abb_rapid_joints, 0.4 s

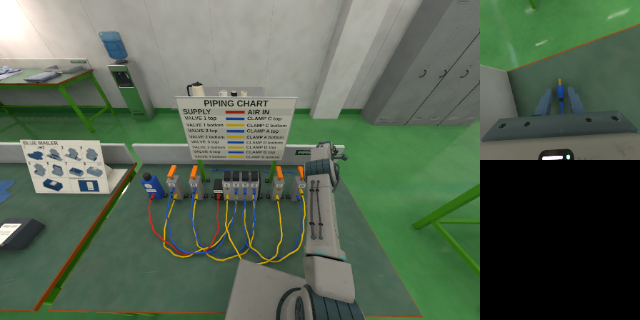R joints -4 78 -31 43 7 56 84, 775 -172 27, 7 -41 -91, -100 -3 -6, 30. Torso joints 597. Base. Camera 3 173 763, 70 20 -69, 27 -96 0
MoveAbsJ [-3.9,77.7,-30.8,42.9,6.9,56.2,83.6], vmax, fine, tool0;
g_MoveTo 30.5;
Set_torso [596.7];
Set_base [0.0,0.0,0.0];

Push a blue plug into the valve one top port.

MoveAbsJ [-3.4,79.3,-30.7,41.6,7.1,55.7,84.0], vmax, fine, tool0;
